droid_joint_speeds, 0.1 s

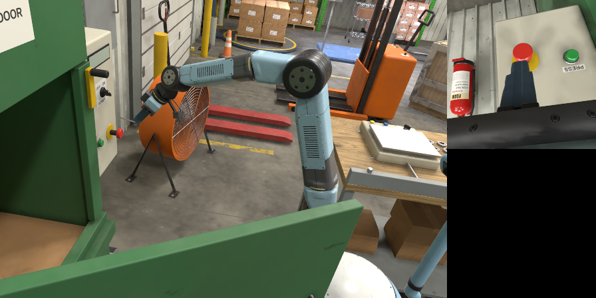R joints 12 14 -9 99 26 34 -37, 849 -191 1163, 61 0 -79, 0 100 0, 0. Camera 479 895 1758, 4 -85 -52, -99 -11 12

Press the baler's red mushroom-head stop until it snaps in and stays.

[0.03, 0.13, 0.07, 0.06, 0.11, -0.19, -0.11, 1.00]
